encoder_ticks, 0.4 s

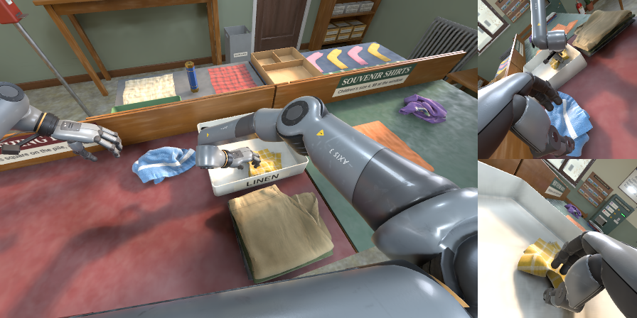R joints 82 11 -114 53 -113 92 -39, 570 -106 39, 10 -29 -95, 28 -91 30, 34, tips 17 22 123, 26 72 125, 6 72 124, -15 72 121. L joints 31 70 -24 85 114 -81 -72, 551 361 205, 1 -8 -100, -13 99 -8, 55, tips 17 -11 124, 27 -82 125, 6 -83 125, -16 -83 121. Torso joints 728. Base. Head -8 53. Camera 124 -10 675, 60 -9 -80, -14 -99 0
2985,2172,755,2654,765,3095,1601,34,17,22,123,26,72,125,6,72,124,-15,72,121,2406,2846,1777,3010,3346,1121,1233,55,17,-11,124,27,-82,125,6,-83,125,-16,-83,121,728,0,0,2048,1956,2650

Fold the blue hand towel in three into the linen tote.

2992,2186,782,2676,786,3075,1599,35,17,22,124,26,72,125,6,71,124,-15,72,121,2406,2846,1776,3010,3345,1121,1233,55,17,-11,123,27,-82,125,6,-83,125,-16,-83,121,728,0,0,2048,1954,2650
